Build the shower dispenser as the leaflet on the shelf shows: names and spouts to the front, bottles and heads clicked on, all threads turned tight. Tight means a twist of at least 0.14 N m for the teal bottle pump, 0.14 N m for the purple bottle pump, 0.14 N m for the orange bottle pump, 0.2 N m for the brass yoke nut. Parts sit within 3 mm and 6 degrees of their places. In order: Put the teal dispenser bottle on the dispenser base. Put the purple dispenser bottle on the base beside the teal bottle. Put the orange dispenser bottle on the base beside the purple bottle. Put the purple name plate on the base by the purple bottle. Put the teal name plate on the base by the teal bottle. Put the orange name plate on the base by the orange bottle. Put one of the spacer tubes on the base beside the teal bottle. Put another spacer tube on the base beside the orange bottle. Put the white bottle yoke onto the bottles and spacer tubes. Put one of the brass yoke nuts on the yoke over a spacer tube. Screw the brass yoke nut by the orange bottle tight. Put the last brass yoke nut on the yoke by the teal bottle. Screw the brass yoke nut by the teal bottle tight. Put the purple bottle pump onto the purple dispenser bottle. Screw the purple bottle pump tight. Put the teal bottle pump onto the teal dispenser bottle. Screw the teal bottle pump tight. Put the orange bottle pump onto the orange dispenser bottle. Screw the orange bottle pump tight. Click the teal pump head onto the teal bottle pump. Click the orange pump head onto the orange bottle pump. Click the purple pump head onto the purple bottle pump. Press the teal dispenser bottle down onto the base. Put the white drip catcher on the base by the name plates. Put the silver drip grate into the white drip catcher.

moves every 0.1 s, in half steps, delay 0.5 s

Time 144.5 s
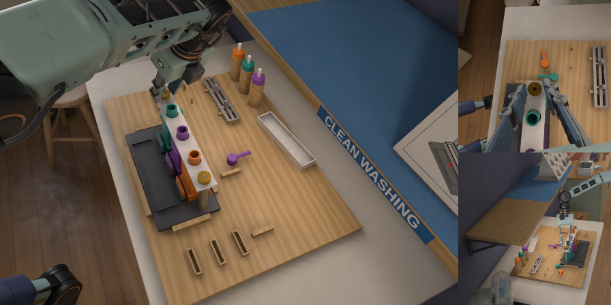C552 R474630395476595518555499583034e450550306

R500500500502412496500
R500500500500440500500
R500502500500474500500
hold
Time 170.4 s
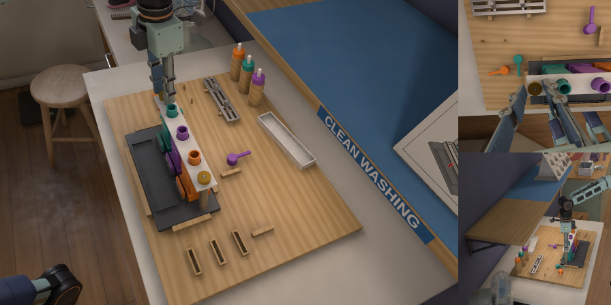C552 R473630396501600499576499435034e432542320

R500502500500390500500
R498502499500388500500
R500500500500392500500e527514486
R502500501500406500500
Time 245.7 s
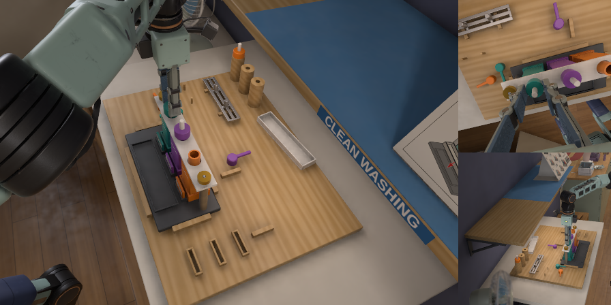C552 R479627384502600500516500401032e457555299

R499496502500592500500
R500494500500582500500
R500494500502574501500
R500494500502562501500
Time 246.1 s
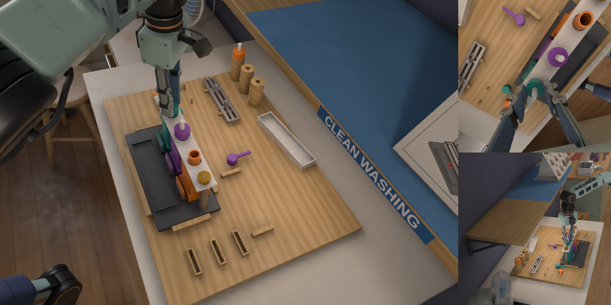C552 R479627384501600500456500410032e451549301

R500494500500554500500
R500496500500552500500
R500496500500550500500
R500496500500550500500
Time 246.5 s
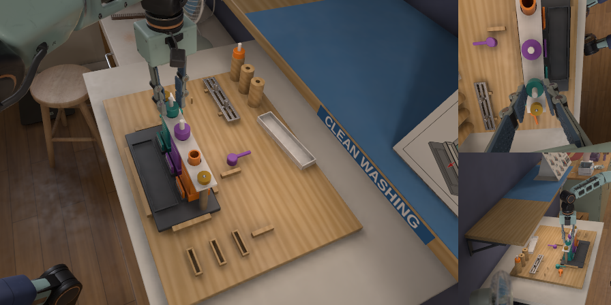C552 R479627384501600500411501454032e445545304

R500496500500550500500
R500500500500496500500
hold
hold
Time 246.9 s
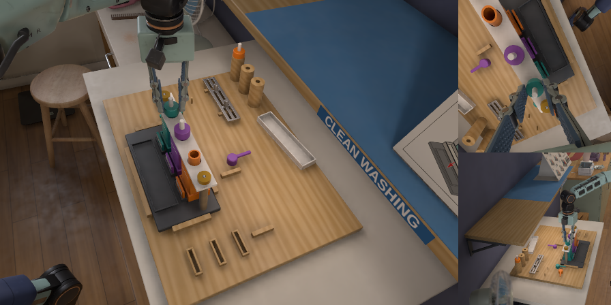C552 R479627384501600500400501496032e442543305

hold
hold
R500500500500498500524
hold
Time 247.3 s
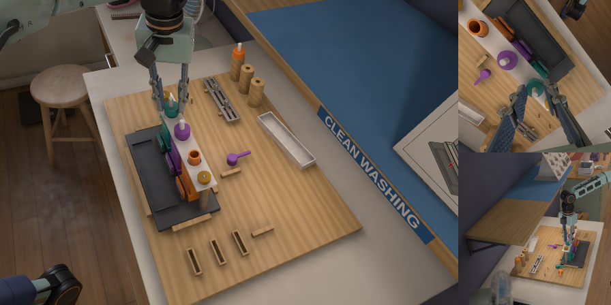C552 R479627384501600500400501500032e441542306

hold
hold
hold
R498488499
R498470499
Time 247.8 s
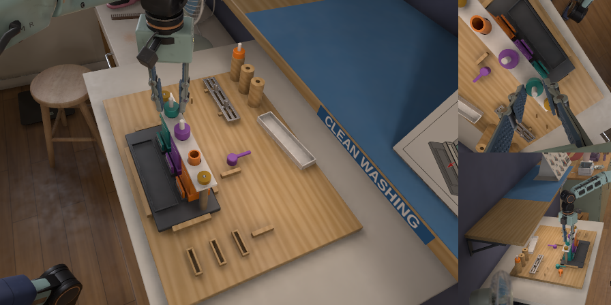C552 R479627384501600500400501499046e441542306

R500450500
R502440501e495496497
R501446503500498500500
R502462505503494499500
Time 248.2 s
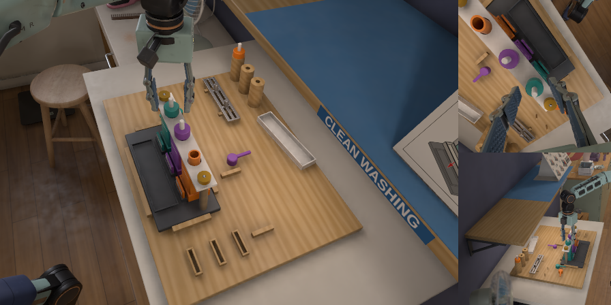C552 R479627384501600500400501499056e441542306

R506482516508478497500
R516496527514460493500
R526508539519444487500
R529514547524434482500e520508476
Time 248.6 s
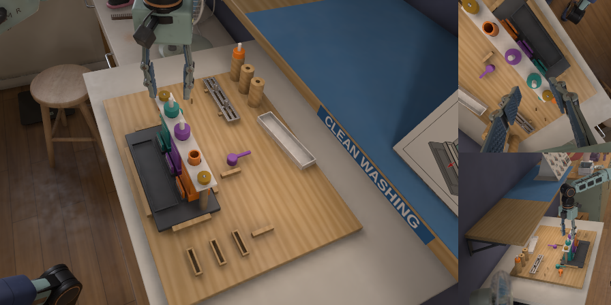C552 R479615384501600500400501499056e439541306

R529514551524428478500e526510473
R532516550524428474500e526512473
R532516550521430470500e525514474
R530518549521432466500e529520476
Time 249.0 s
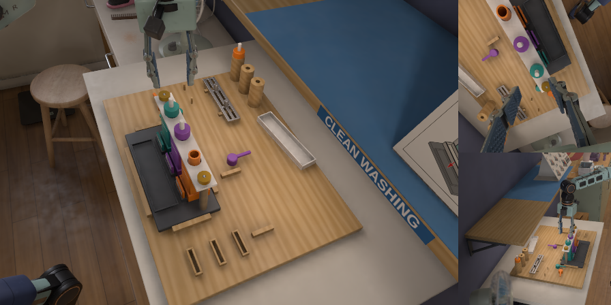C552 R482614390505599510404507472056e440541304

R532518550520432463500
R532518548519434460500
R530516549517438455500
R530516549516438452500
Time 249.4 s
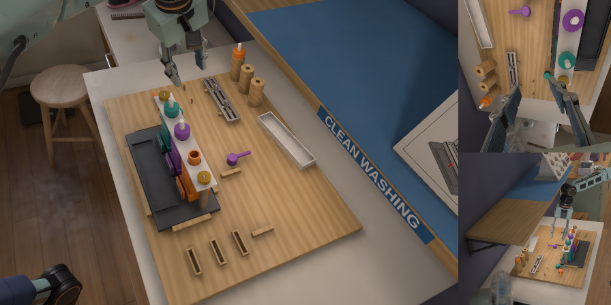C552 R488617401512595530435531430056e446544299

R532518550515440450500e537536487
R534520549512444446500e537538491
R530518549512446442500
R531518548511448439500
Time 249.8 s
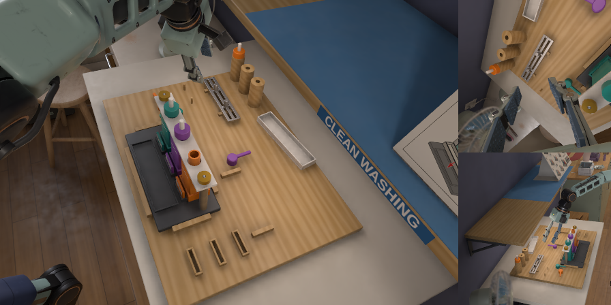C552 R495621411519585550488552416056e452549295

R531520546509454438500
R532520548510458436500
R522516537506468450500e494500532
R514510522503482466500e486492529
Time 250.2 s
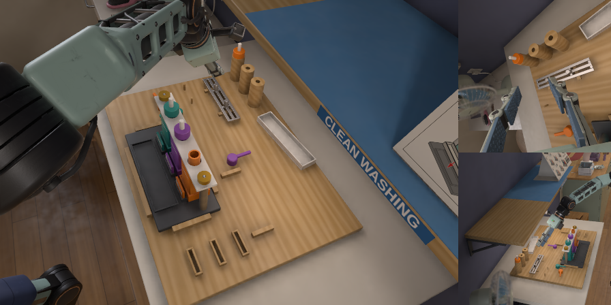C552 R503625424525568569552550431056e460557294

R512504512502490477500
R507508514502490481500
R508508515502490481500e535544488
R514508513503490479500e539552483
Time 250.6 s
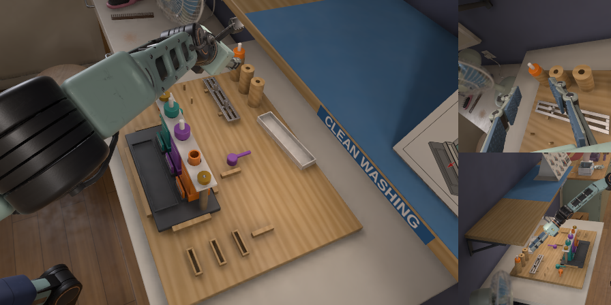C552 R508629432529554579583527451056e462561299

R509506513501490478500e537554482
R507510512501492478500e536560484
R506510510501494483500e527550489
R502504505502496492500e514528493
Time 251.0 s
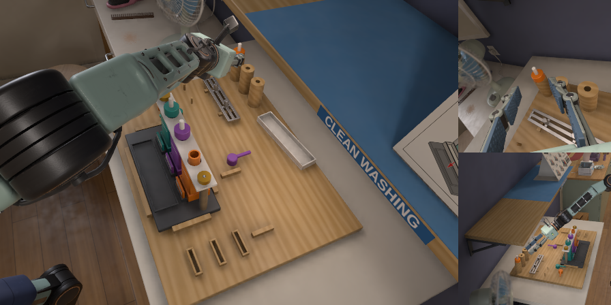C552 R510630436530548583591512460056e464564300

hold
hold
hold
R504506511
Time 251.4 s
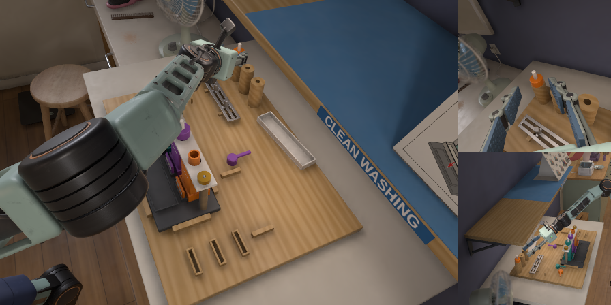C552 R511632438531543585594500465056e471575297

R509512522e502512523
R513518533e502518534
R516522536501502498500e502522538
R515520538
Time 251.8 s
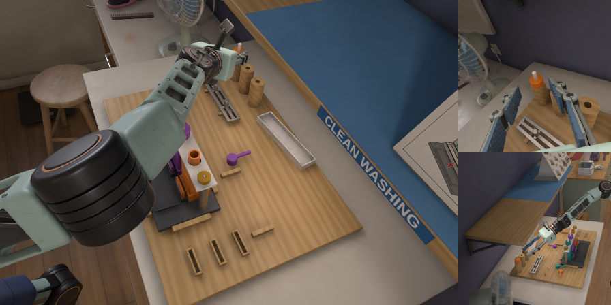C552 R511632438531542585594499466056e472576297

R514518535
R511516529
R509512524
R505506513
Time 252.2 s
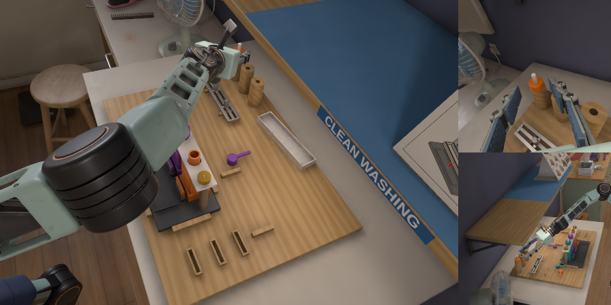C552 R514636444532542585594499465056e472580304

hold
hold
hold
R500500500500500500468
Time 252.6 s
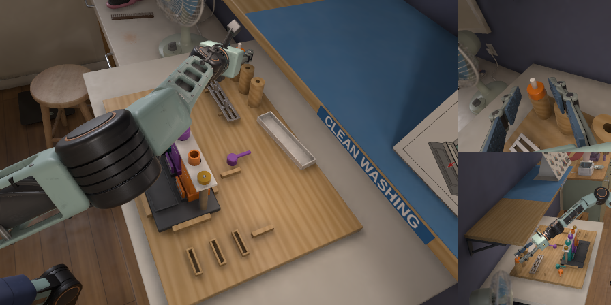C552 R516639451532542585594499465056e471582312

hold
hold
hold
hold
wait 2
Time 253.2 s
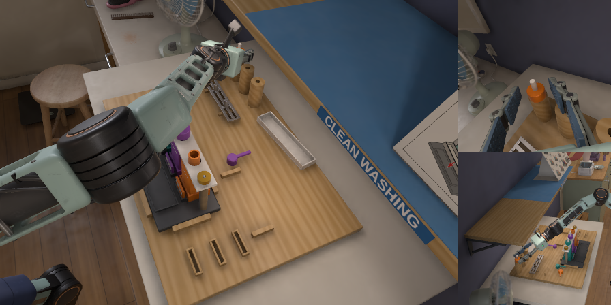C552 R517639452532542585594499465056e471583312

hold
hold
hold
R500496500
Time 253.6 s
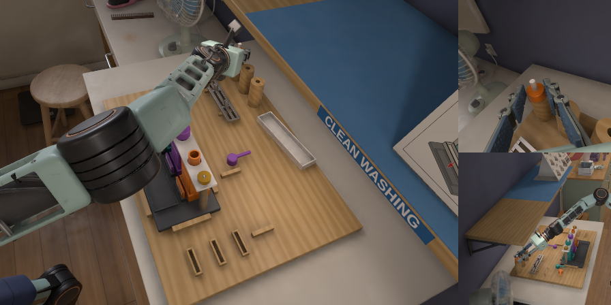C552 R517639452532542585594499465032e471583312

R500486500500500500490
R500472500
R497454501
R497442501
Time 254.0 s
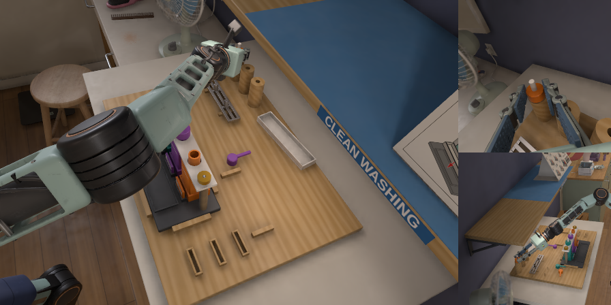C552 R517639452532542585594499465032e471583312

R498438499
R498436499
R498438495
R493448481
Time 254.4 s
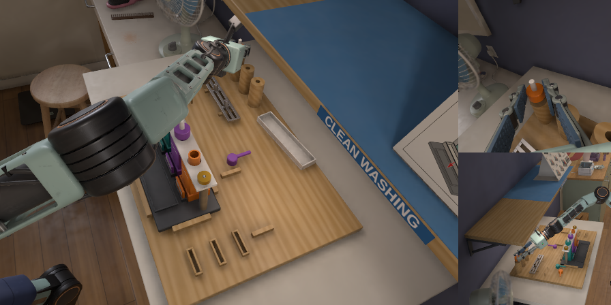C552 R516632452532542585594499465032e467577314

R485470451497500501500e489462453
R474486424499498502500e521474404
R468490409500496500500e535486379
R462492407500492500500e518482387
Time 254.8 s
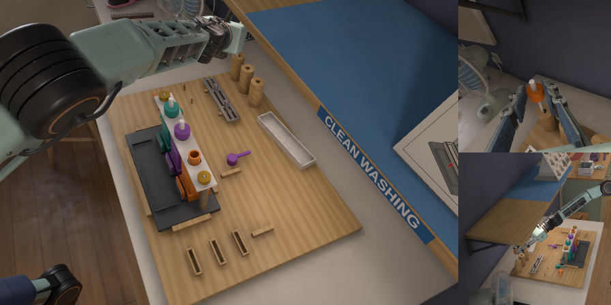C552 R516620451532542585594499465032e452559321

R462488402500490500500e477456414
R461480395500488500500e446438428
R463476387500482500500
R471472384500476500500
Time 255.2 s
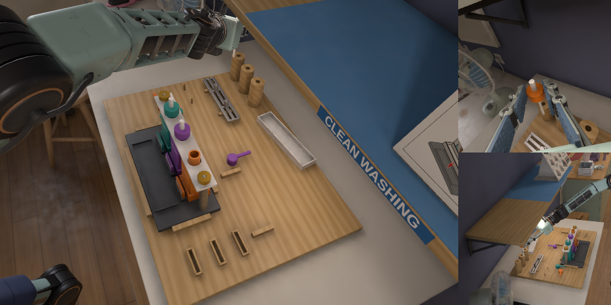C552 R511614437532542585594499466032e454553304

R476474382497470501500
R479480380497466501500
R480488378499462502500
R483494377499460502500e507508452
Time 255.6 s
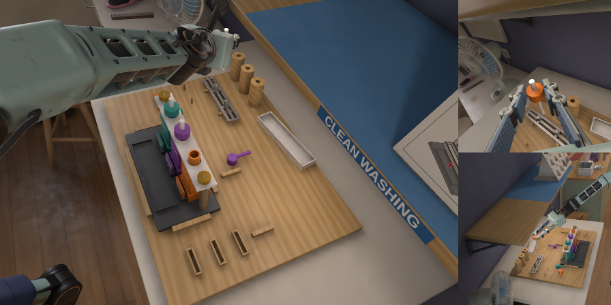C552 R504610415524542588597499474032e445542287

R485498378500458500500
R486500376502458501500
R486504380502458501500
R488504395500462500500
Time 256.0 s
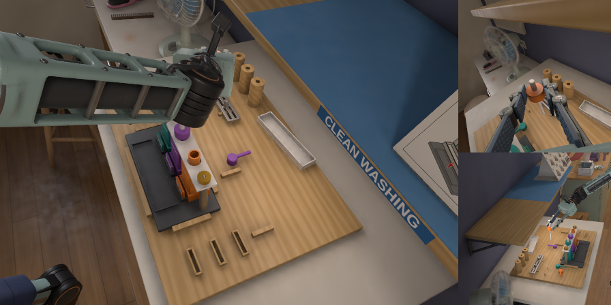C552 R499605389503543590600499497032e434535279

R491504416500470500500
R493502444500480500500
R497502470500488500500
hold
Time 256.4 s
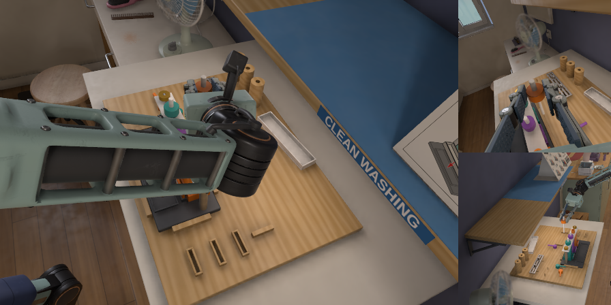C552 R495605363477543587597500526032e438539270

hold
hold
hold
R500510500e506508492
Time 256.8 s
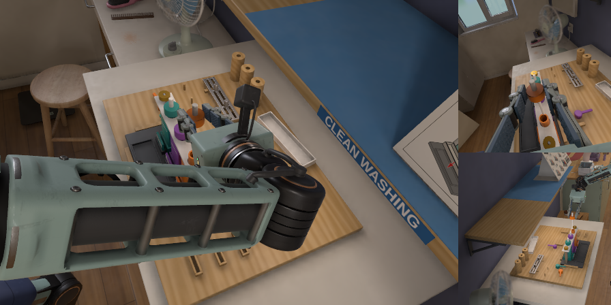C552 R494605349463543582591500541032e442542266

R500524500
R500544500
R500560500
R500568500
R500566500
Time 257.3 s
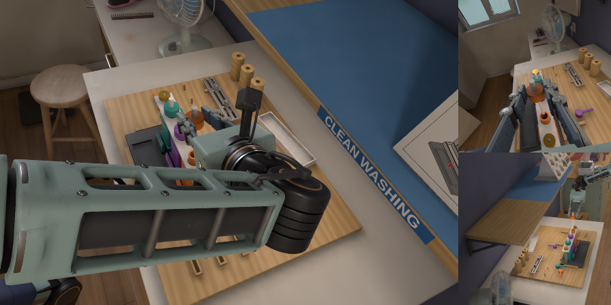C552 R494605349463543582591500541032e443543265

R500552500498500499500e521520492
R500532500e512514493
R499514497
hold
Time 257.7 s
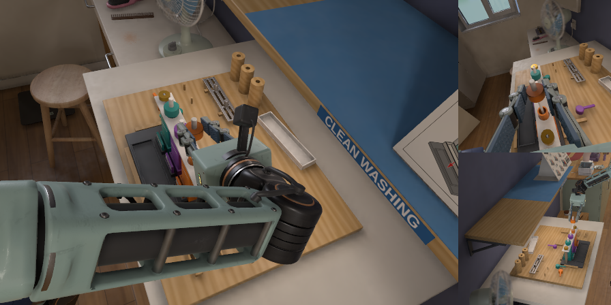C552 R494616349462542582591500542032e448547264

hold
hold
R502502501
R502506501
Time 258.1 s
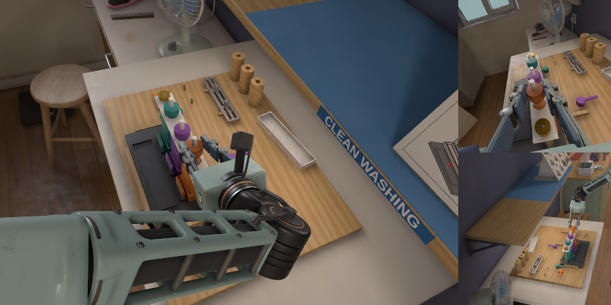C552 R493626349462543582591500542032e451550263

R502510501
R500510500
hold
R500508500
hold
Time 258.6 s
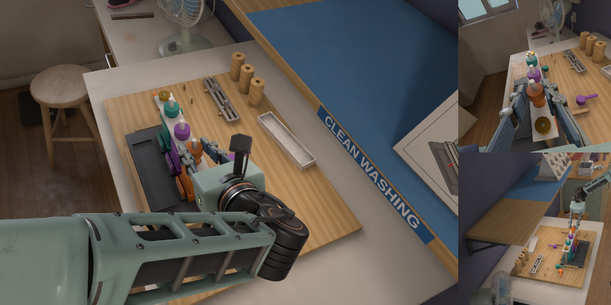C552 R494626349462543582591500542032e451551263

hold
R500502500
R500498500
R498496499
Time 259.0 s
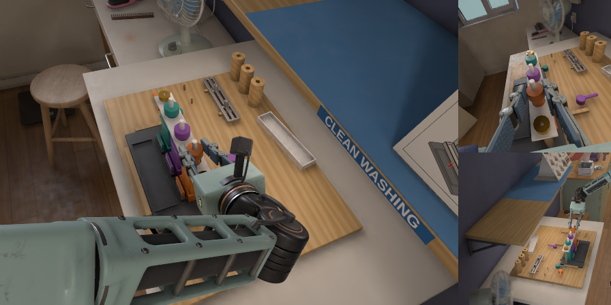C552 R494627349462542582591500542032e452551263

R498498499
R499504502
R499508502
R500506500
hold
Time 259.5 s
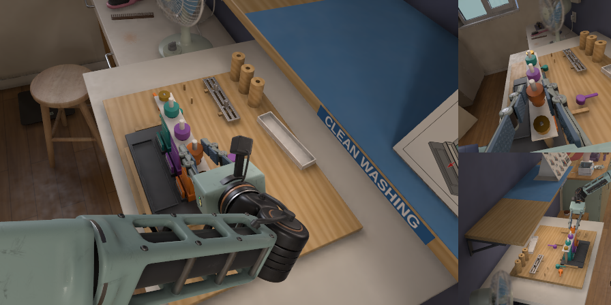C552 R494626349462543582591500542032e451550263

hold
hold
R500500500500500500510
hold
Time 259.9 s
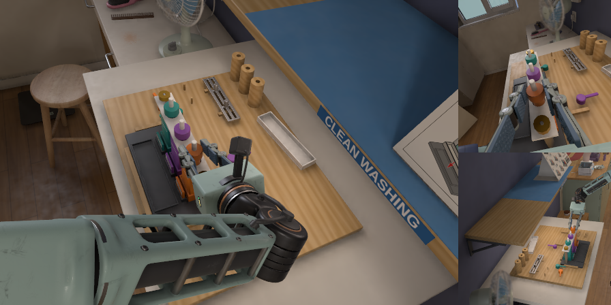C552 R494628349462543582591500542032e451551263

hold
hold
R500500500495500497500
R499498502482500491500
R497498505464500483500
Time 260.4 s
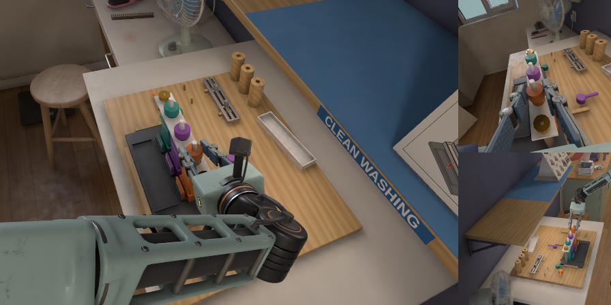C552 R494628349462543582591500542042e451551263

R497500507443498475500
R497500505441500474500e438444570
R500498504453500478500
R499500502464500483500
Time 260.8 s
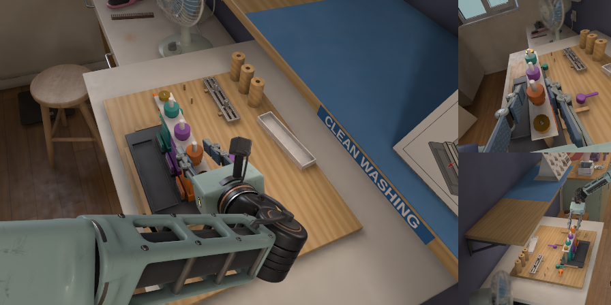C552 R494628349463546581591500542042e449548265

R501500503466500484500
R498500504467500485500e465480556
R499500502471500486500e461484568
R499500502475500488500e460488570
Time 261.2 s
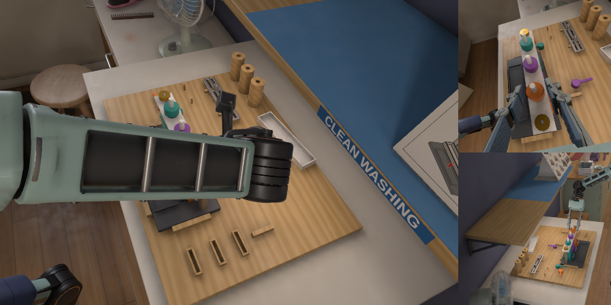C552 R493627351474578557591500542042e437537279

R499500502476500489500e463492569
R498500504478500490500e463496569
R498500504476500489500e463500569
R499500502476500489500e463504569
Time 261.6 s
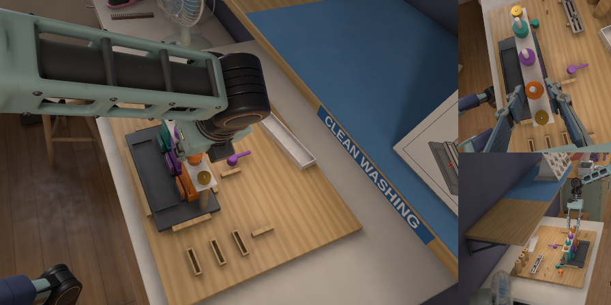C552 R493627351484592536591500542042e430533291

R499500502475500488500e461510574
R499500502473500487500e458516580
R499498502480498491500e468514558
R500498500491500496500
